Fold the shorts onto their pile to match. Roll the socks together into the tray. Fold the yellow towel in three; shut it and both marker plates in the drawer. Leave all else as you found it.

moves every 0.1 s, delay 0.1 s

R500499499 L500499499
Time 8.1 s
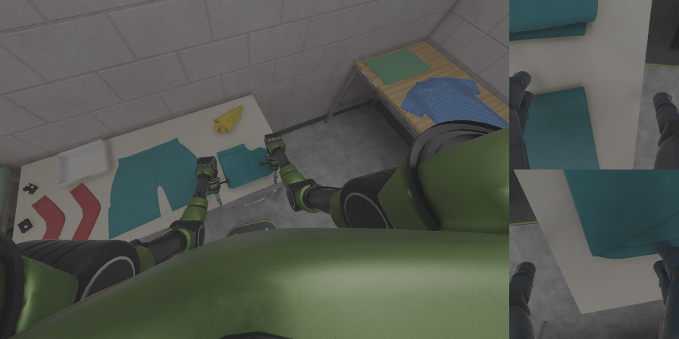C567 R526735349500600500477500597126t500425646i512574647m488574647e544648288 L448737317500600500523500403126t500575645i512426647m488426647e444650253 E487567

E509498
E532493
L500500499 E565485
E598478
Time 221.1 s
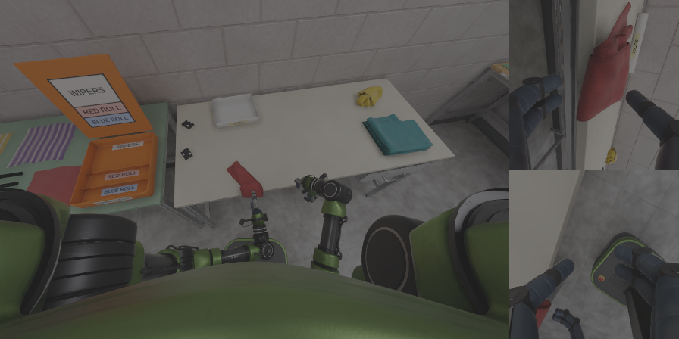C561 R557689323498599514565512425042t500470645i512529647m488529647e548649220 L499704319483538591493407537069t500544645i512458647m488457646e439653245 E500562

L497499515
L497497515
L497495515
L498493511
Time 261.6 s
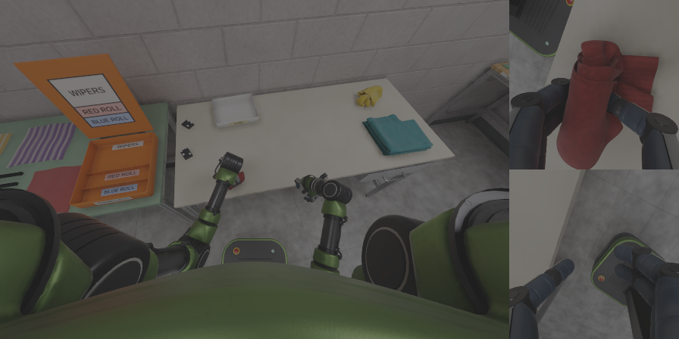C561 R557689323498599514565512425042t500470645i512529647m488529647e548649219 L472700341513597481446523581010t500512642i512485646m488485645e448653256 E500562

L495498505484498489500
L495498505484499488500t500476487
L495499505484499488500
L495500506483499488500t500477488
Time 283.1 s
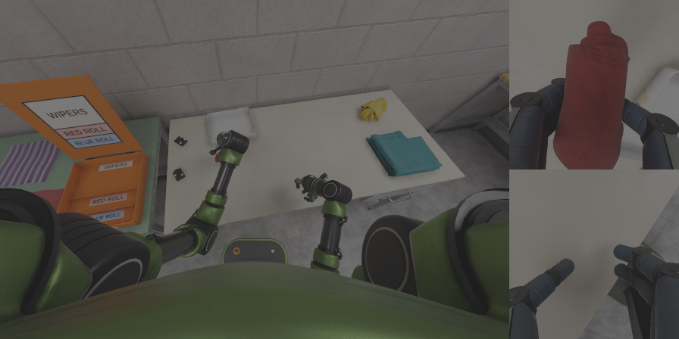C561 R557689323498599514565512425042t500470645i512529647m488529647e548649220 L465675367488598514439482577011t500515643i512486645m488487645e453651269 E500562

B510498500
B510499500
B509499500
B509499500
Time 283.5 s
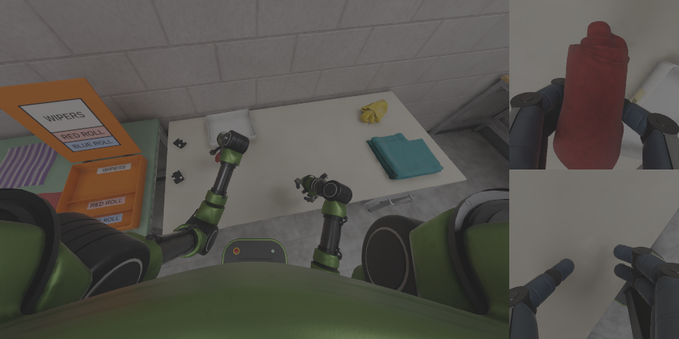C561 R557689322498599514565512425042t500470645i512529647m488529647e548649220 L465675366488598514439482577011t500515643i512486645m488487645e453650269 E500562

B508499500
B506499500
B505499500
B504499500
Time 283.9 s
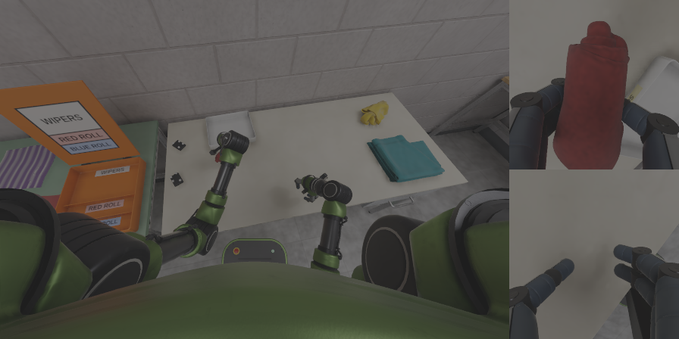C561 R557689322498599513565512425042t500470645i512529647m488529647e548649219 L466675366488598514439482577011t500515643i512486645m488487645e453650268 E500562

hold
hold
B501500500
B503500500
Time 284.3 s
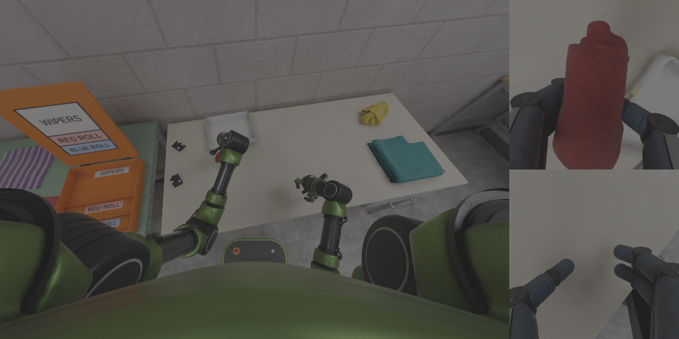C561 R557689322498599514565512425042t500470645i512529647m488529647e548649219 L465675366488598514439482577011t500515643i512486645m488487645e453651268 E500562

B504500500
B506499500
B507499500
B508499500
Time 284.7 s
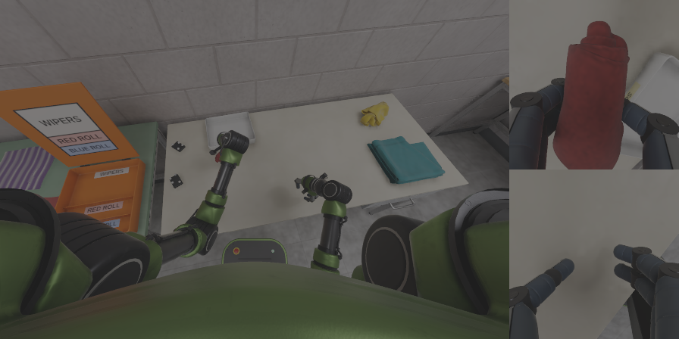C561 R557689323498599514565512425042t500470645i512529647m488529647e548649219 L466675367488598514439482577011t500515643i512486645m488487645e454650268 E500562

B509499500
B510499500
B510499500
B510498500
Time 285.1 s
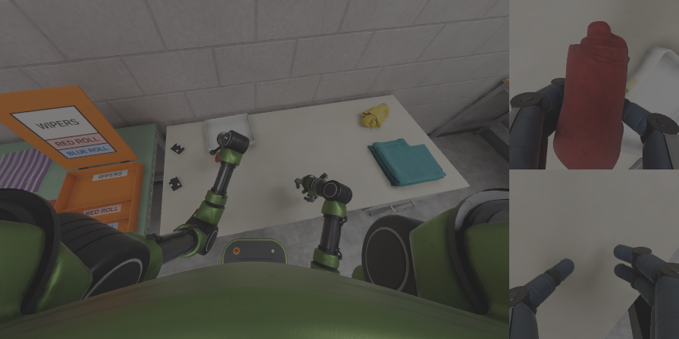C561 R557689323498599514565512425042t500470645i512529647m488529647e548649220 L465675367488598514439482577011t500515643i512486645m488487645e454651269 E500562

B510498500
B510499500
B509499500
B509499501
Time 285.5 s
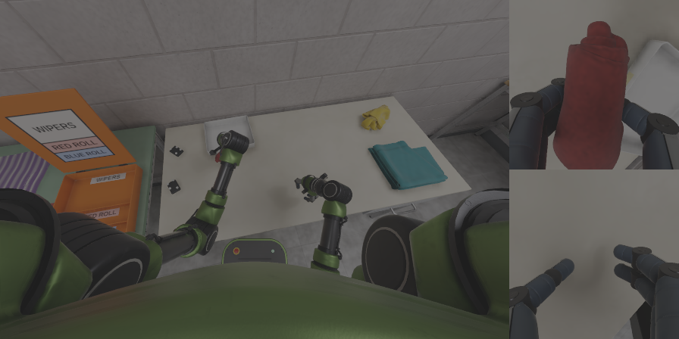C561 R557689322498599514565512425042t500470645i512529647m488529647e548649220 L465675366488598514439482577011t500515643i512486645m488487645e453650269 E500562

B508499501
B507499500
B505499499
B504499500
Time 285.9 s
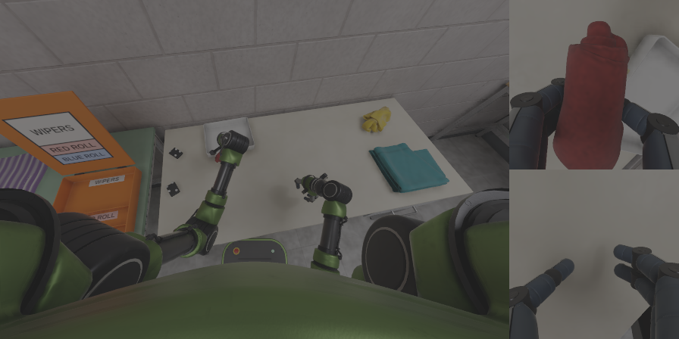C561 R557689322498599513565512425042t500470645i512529647m488529647e548649219 L466675366488598514439482577011t500515643i512486645m488487645e454650268 E500562

hold
hold
B501500500
B503500500
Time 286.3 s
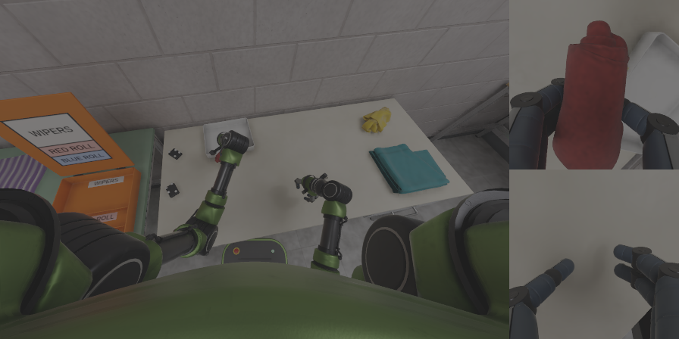C561 R557689322498599514565512425042t500470645i512529647m488529647e548649219 L465675366488598514439482577011t500515643i512486645m488487645e453651268 E500562

B505500500
B506499500
B508499500
B509499500
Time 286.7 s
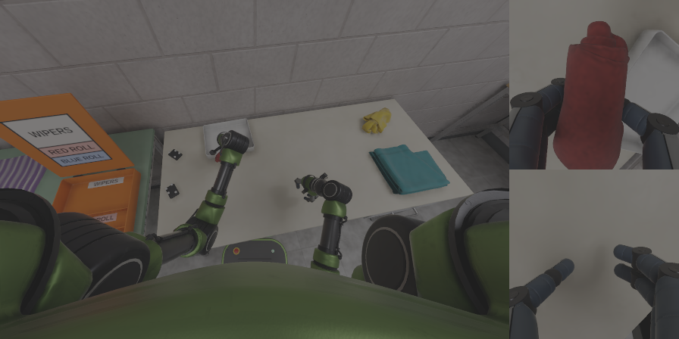C561 R558689323498599514565512425042t500470645i512529647m488529647e548649220 L466675367488598514439482577011t500515643i512486645m488487645e454650269 E500562

B509499500
B510498500
B510498500
B510499500
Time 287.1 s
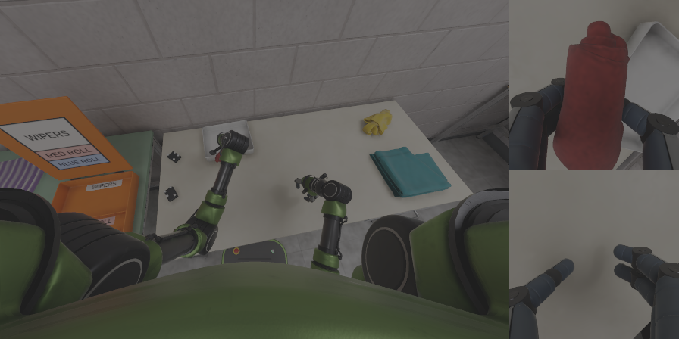C561 R558689323498599514565512425042t500470645i512529647m488529647e548649220 L466675367488598514439482577011t500515643i512486645m488487645e454651269 E500562

B509499500
B508499500
B506499500
B505499500
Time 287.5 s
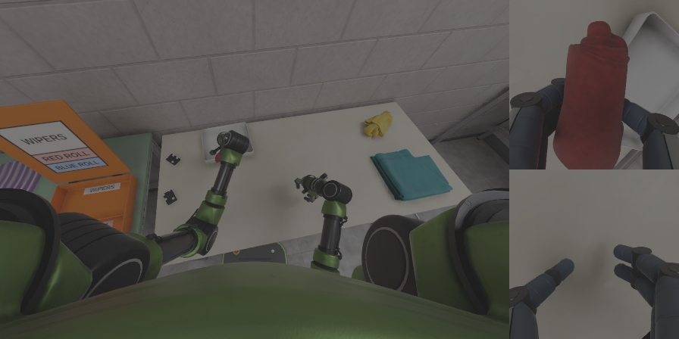C561 R557689322498599513565512425042t500470645i512529647m488529647e548649219 L466675366488598514439482577011t500515643i512486645m488487645e454650268 E500562

B503499500
hold
hold
hold
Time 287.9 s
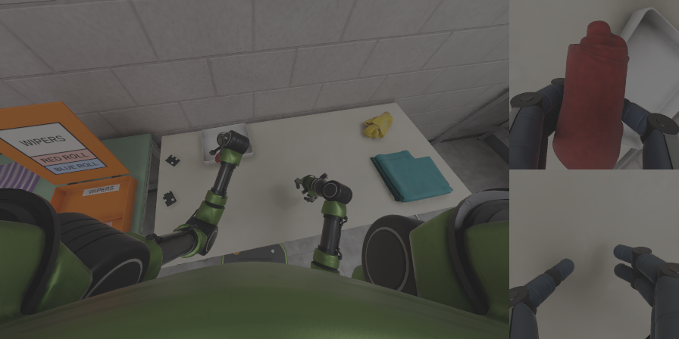C561 R557689322498599514565512425042t500470645i512529647m488529647e548649219 L465675366488598514439482577011t500515643i512486645m488487645e453651268 E500562

L497499511499500499500
L495500523498500498500
L493501532497500497500
L492501533497500497500
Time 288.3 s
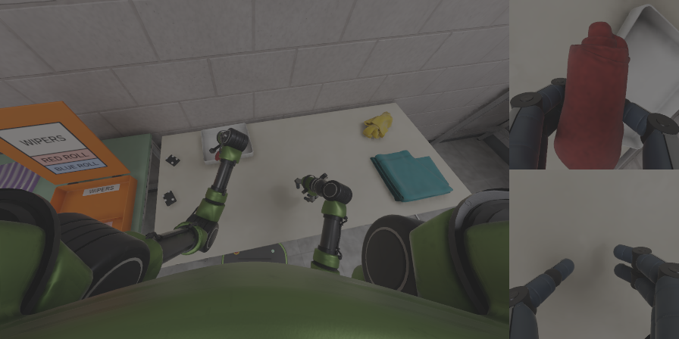C561 R557689323498599514565512425042t500470645i512529647m488529647e548649220 L465676372490599513439484578011t500515643i512486645m488487645e454649275 E500562

L492501531497500497500
L492501530497500497500
L491502529497500497500
L491503529497500497500
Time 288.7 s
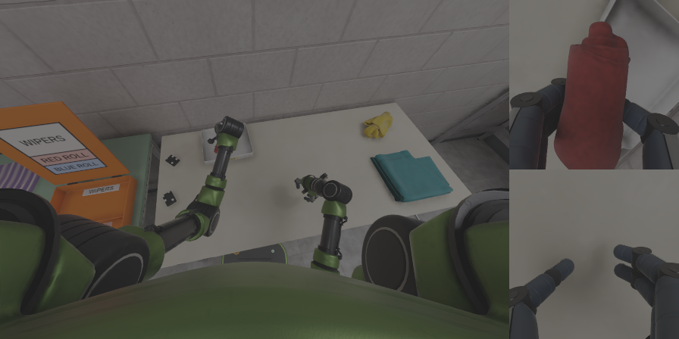C561 R557689322498599514565512425042t500470645i512529647m488529647e548649219 L462676383493599508438490578011t500514643i512485645m488487645e455644285 E500562

L491505529496500496500
L490508530494500495500
L488511530492500494500i500515494
L488514530492500493500
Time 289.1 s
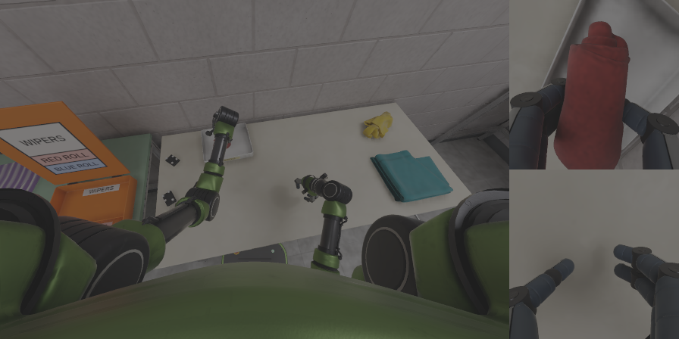C561 R557689322498599514565512425042t500470645i512529647m488529647e548649219 L458679394499600501438498578011t500514643i512485645m488487645e454638297 E500562

L489518524491500492500t500482492
L492521518491500492500m500514494
L495524509492500493500
L498528503493500494500i500515494
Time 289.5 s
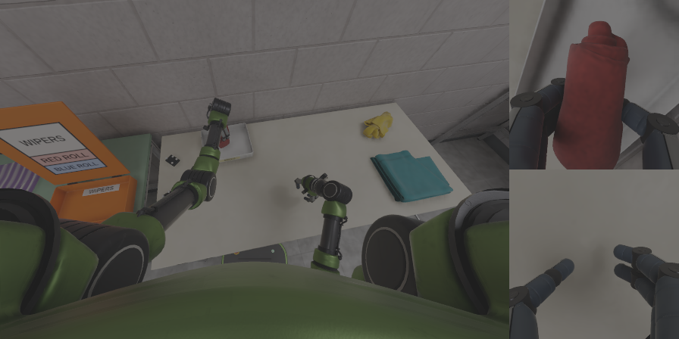C561 R557689322498599514565512425042t500470645i512529647m488529647e548649219 L455686402508599489438513578011t500514643i512485646m488487645e452629309 E500562

L500530498492500493500m500514494
L502529496491500492500
L507525490489500491500t500483493
L511521485488500490500t500484493i500515494m500514494
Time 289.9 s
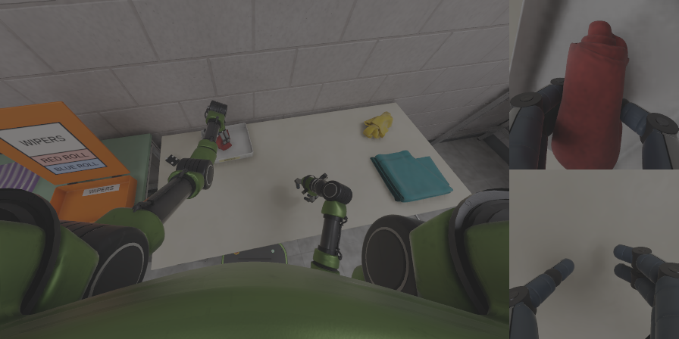C561 R557689322498599514565512425042t500470645i512529647m488529647e548649219 L456697402517596478440527575011t500513643i512484646m488486646e450622316 E500562

L510513486
L505505492496500496500i500515494
L501501496t500485494m500514495
Lt500486494i500515494
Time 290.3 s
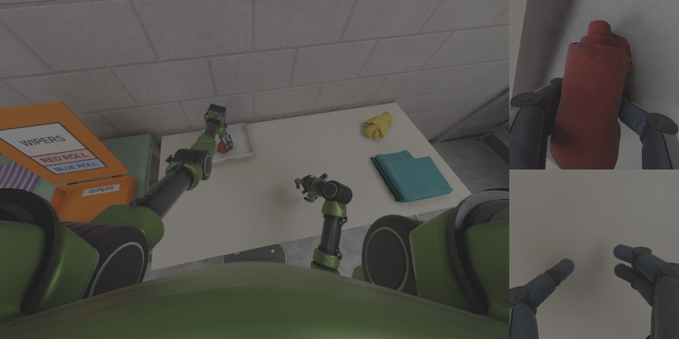C561 R557689322498599514565512425042t500470645i512529647m488529647e548649219 L459701398524592470443539572011t500513643i512484646m488485646e450619319 E500562

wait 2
Li500514494m500514494
Lt500487495
Lt500492497i500509496m500509496
L499498499t500513503i500490501m500489501
L499498500t500537504i500467501m500466502
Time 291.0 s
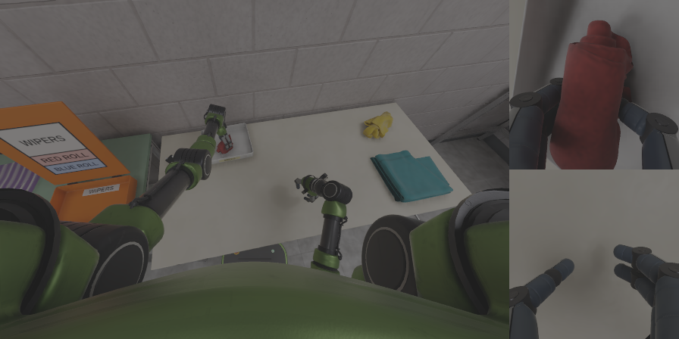C561 R557689322498599514565512425042t500470645i512529647m488529647e548649219 L459702398524592470443539572013t500513643i512483647m488484646e450619319 E500562

Lt500544502i500462500m500462501
L499499500t500543499i500468499m500468499
L498502499t500539496i500484498
Lt500535494
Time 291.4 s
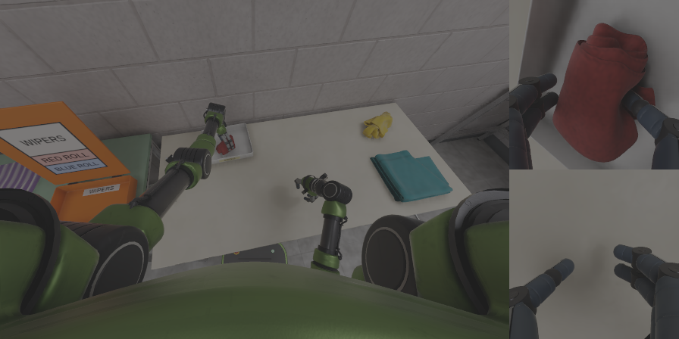C561 R557689323498599514565512425042t500470645i512529647m488529647e548649220 L458699400524593471443538573083t500545646i512445648m488446648e449618320 E500562

L497507499t500530493m500498499
L497508498t500525494
L497508497t500519495
L498508496t500514497
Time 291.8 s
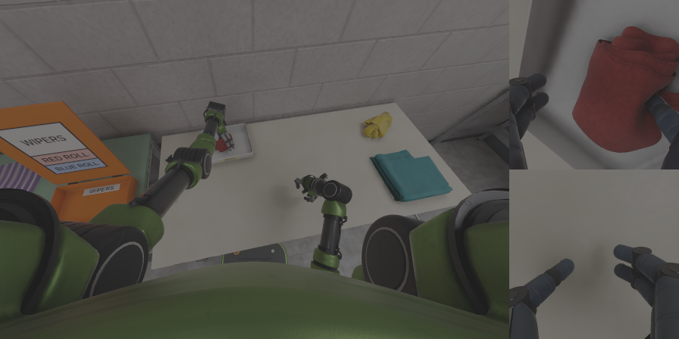C561 R557689323498599514565512425042t500470645i512529647m488529647e548649220 L458698401523593472442536574109t500568643i512442647m488442647e449618320 E500562

L498507496t500509498
L497507496t500505499
L497507496t500502500
L497506497t500500501
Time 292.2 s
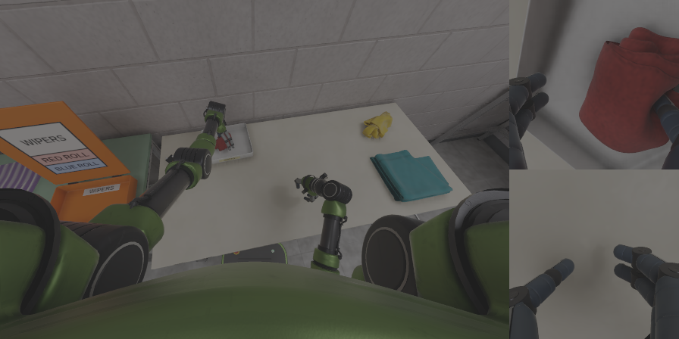C561 R557689323498599514565512425042t500470645i512529647m488529647e548649220 L457698401522594473442535574112t500571643i512442647m488442647e449618320 E500562

Lt500499501
L498506496t500498501
L498505495t500497501
L498505495t500496501
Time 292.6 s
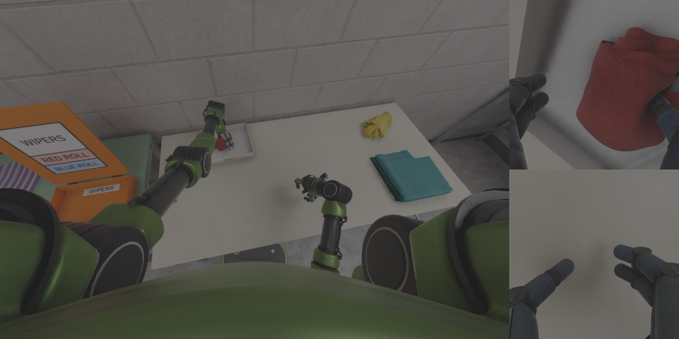C561 R557689323498599514565512425042t500470645i512529647m488529647e548649220 L457698402523593472442536574108t500567644i512442647m488442647e449617321 E500562

L498504495t500495501
L498504496t500495502
L499503496t500495502
L499503496t500495502
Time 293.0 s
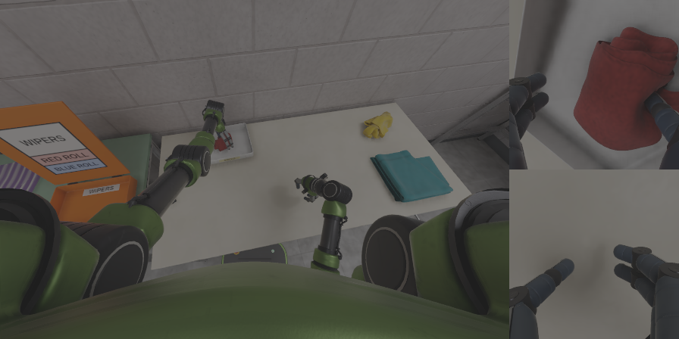C561 R557689322498599514565512425042t500470645i512529647m488529647e548649219 L456698402523593472443536573103t500562645i512442647m488442647e449616322 E500562

L499502495t500496501
L499502496
Lt500498500
L499501498
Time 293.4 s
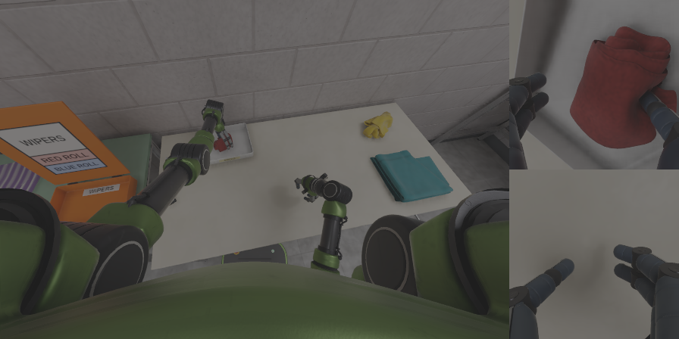C561 R557689322498599514565512425042t500470645i512529647m488529647e548649219 L456698402523593471443537573099t500558646i512442647m488442647e449615322 E500562

hold
L500500498
L500500497t500501500
hold
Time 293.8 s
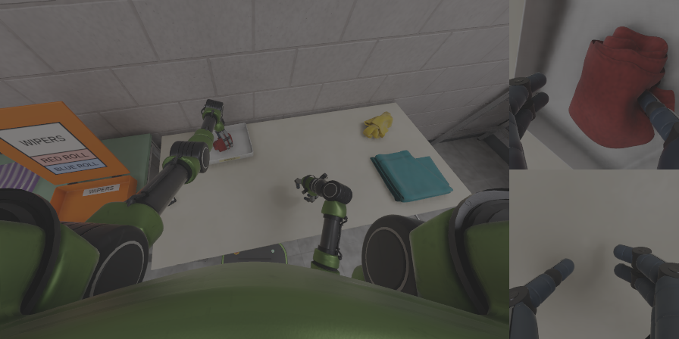C561 R557689322498599514565512425042t500470645i512529647m488529647e548649219 L456698402524593470443538573098t500557646i512442647m488442647e449614323 E500562

Lt500502500
hold
Lt500502500
L499495499501500501500t500502500
L497485502504500504500t500503500
L497475503509500507500
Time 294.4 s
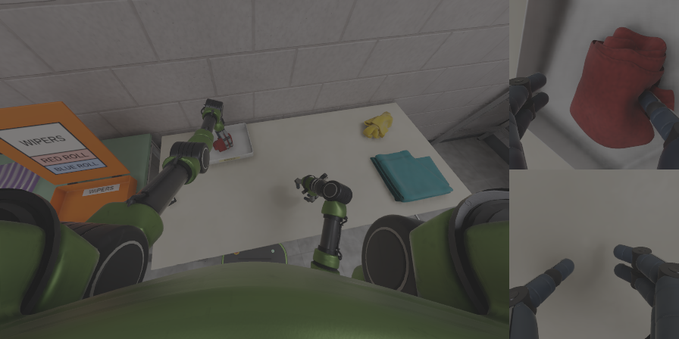C561 R557689322498599514565512425042t500470645i512529647m488529647e548649219 L455696402522593472442536573100t500559646i512442647m488442647e449616321 E500562

L499468500512500510500t500501499
L502467496514500511500t500499500
L504467493514500512500t500499500
L507469491514500511500
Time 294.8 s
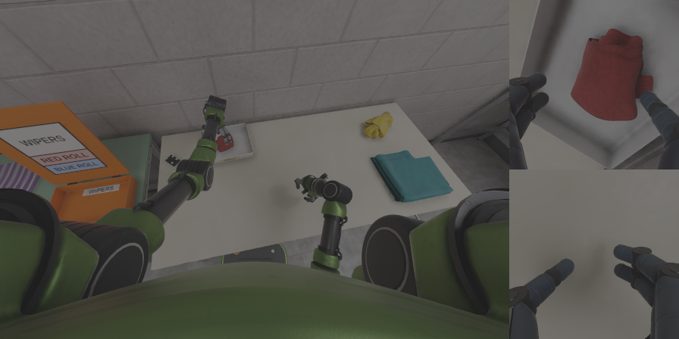C561 R557689322498599514565512425042t500470645i512529647m488529647e548649219 L455683402508599489439513578101t500559646i512442647m488442647e452629310 E500562

L509472488514500511500
L513474484514500511500
L517476480514500511500
L516481481511500509500
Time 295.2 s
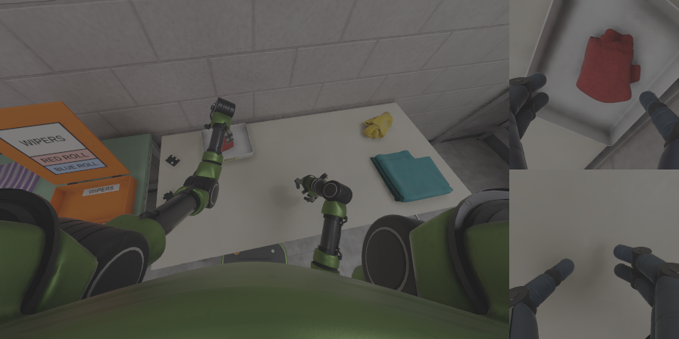C561 R557689322498599513565512425042t500470645i512529647m488529647e548649219 L459675398496600505438494578101t500559646i512442647m488442647e455637298 E500562

hold
L503496495502500502500
hold
hold
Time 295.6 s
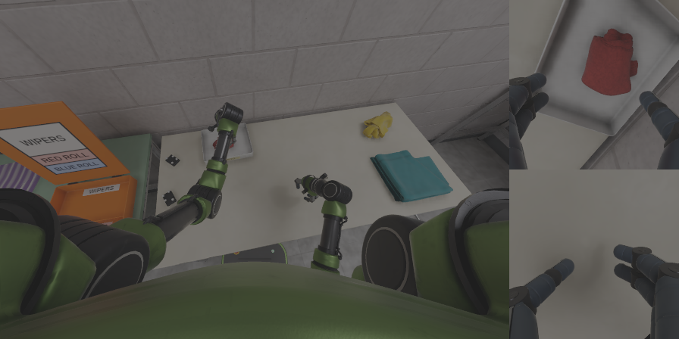C561 R557689322498599514565512425042t500470645i512529647m488529647e548649219 L461673395492599510439487578101t500559646i512442647m488442647e457640294 E500562

hold
R503490499502498500500 L502496498501503501500
R504487499 L503493497502505501500
hold
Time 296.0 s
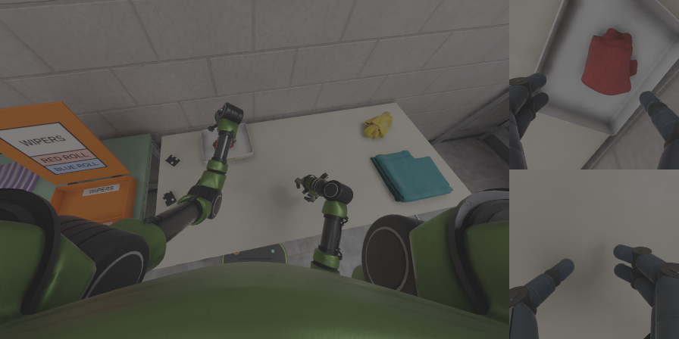C561 R558687322498599515566513426042t500470645i512529647m488529647e547649219 L462672395491599511441486580101t500559646i512442647m488442647e457640293 E500562

R501496500501499500500
L500499499500501500500
hold
hold
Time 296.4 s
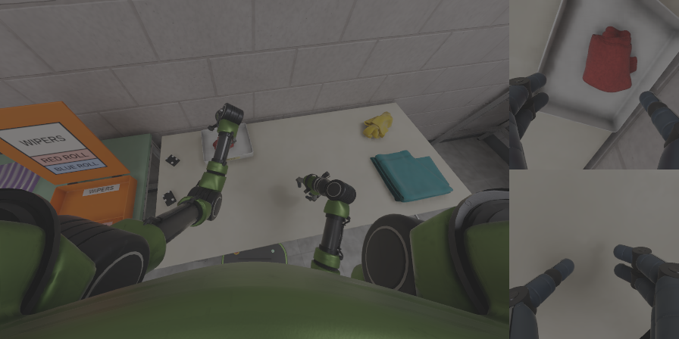C561 R559686323498599516567513427042t500470645i512529647m488529647e547649220 L462671395491599512443485581101t500559646i512442647m488442647e457640293 E500562

hold
B501497500
B501492500
B502486500
B503481500
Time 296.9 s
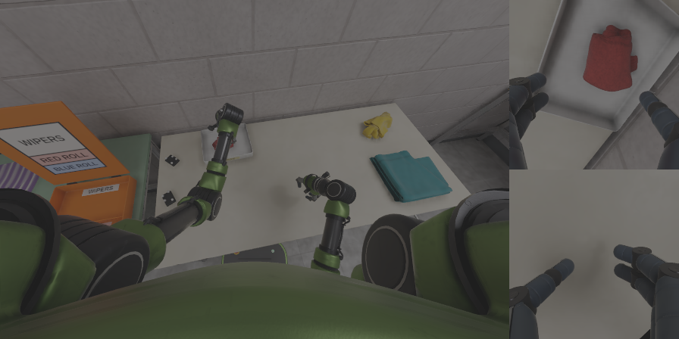C561 R559686323498599516567513427042t500470645i512529647m488529647e549649220 L463671395492599512443485581101t500559646i512442647m488442647e459640293 E500562

B505475500
B505470500
B506464500
B507460500
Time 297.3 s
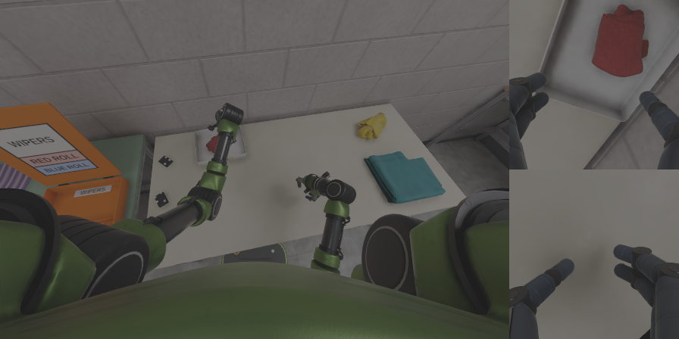C561 R559686323498599516567513427042t500470645i512529647m488529647e550649220 L462671395491599512443485581101t500559646i512442647m488442647e459640293 E500562

B508455500
B508451500
B509447501
B510443501
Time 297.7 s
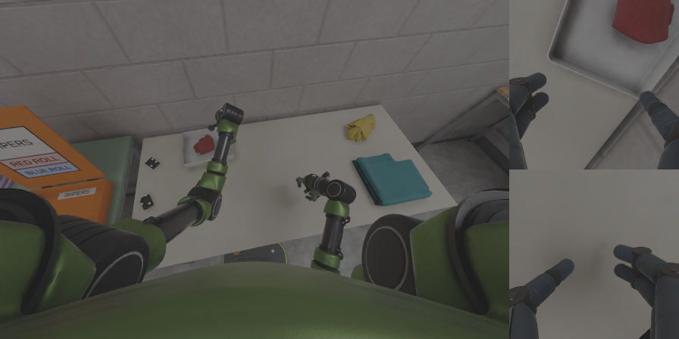C561 R559686323498599516567513427042t500470645i512529647m488529647e551649220 L462671395491599512443485581101t500559646i512442647m488442647e460640293 E500562

B510439500
B510437500
B511434500
B512432500
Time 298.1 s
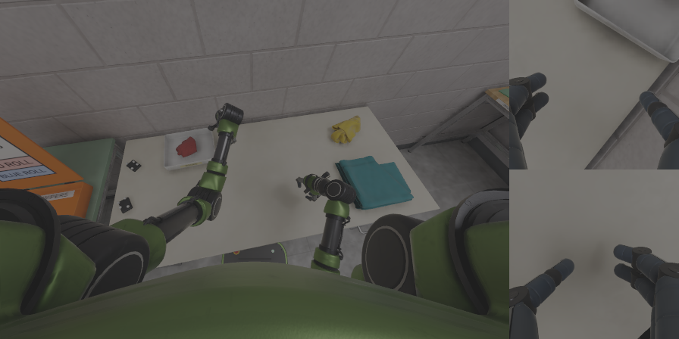C561 R559686323498599516567513427042t500470645i512529647m488529647e551649220 L462671395491599512443485581101t500559646i512442647m488442647e461640293 E500562

B512431500
B512430500
B512428500
B512428501
